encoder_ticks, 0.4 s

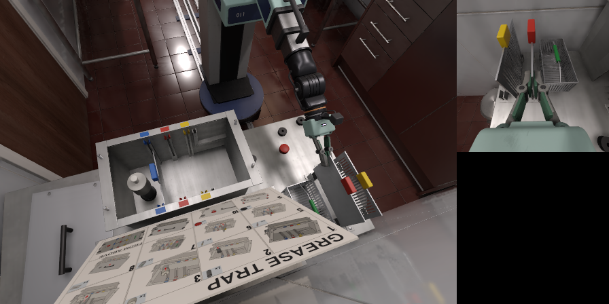R joints 2 78 45 39 5 -14 -6, 786 -18 140, 90 -1 -44, 0 -100 0, 2. Torso joints 589. Camera 931 -418 767, -38 19 -91, 32 95 6
2068,2934,45,39,2107,1887,1981,2,589

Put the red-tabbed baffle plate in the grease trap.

2068,2936,45,38,2109,1891,1979,0,590
